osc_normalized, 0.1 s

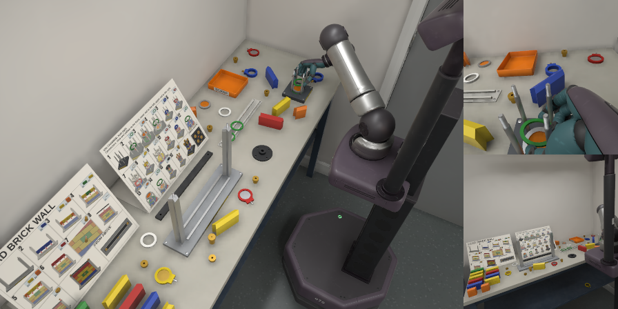R 465 -338 67, 15 67 -73, 98 -19 2, 24, tips 15 20 124, 15 75 126, 6 43 73, -10 41 65, -22 39 58. Base. Camera 1 1083 1258, 32 -56 -76, -86 -50 0

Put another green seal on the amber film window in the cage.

[0.001, 0.000, -0.032, 0.000, 0.000, 0.000, 0.58, 0.000, 0.000, 0.000, 0.000, 0.000, 0.000, 0.000, 0.000, 0.000, 0.000, 0.000, 0.000, 0.000, 0.000, 0.000, 0.000, 0.000, 0.000]
